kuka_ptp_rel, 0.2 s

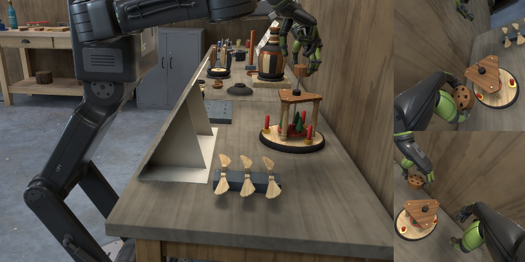R joints 101 21 -84 97 -112 82 -116, 523 5 320, 0 1 -100, 97 23 0, 45, tips 15 17 124, 24 77 126, 6 77 125, -10 40 66, -22 40 59. L joints 89 48 -85 75 106 -61 -31, 590 236 230, 0 0 -100, -59 80 0, 54, tips 15 -10 124, 24 -79 125, 7 -79 125, -10 -42 58, -22 -42 52. Torso joints 452. Base. Camera 362 -1007 464, -11 93 -36, 99 12 1

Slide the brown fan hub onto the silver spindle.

R: PTP_REL {A1 0.44, A2 -0.02, A3 -0.27, A4 -0.09, A5 0.37, A6 -0.16, A7 0.04}
R: GRIP(44.8)
L: PTP_REL {A1 3.28, A2 -4.73, A3 -0.70, A4 -1.26, A5 1.49, A6 -2.14, A7 1.23}
L: GRIP(39.4)
SET_torso({t1 -1.5})
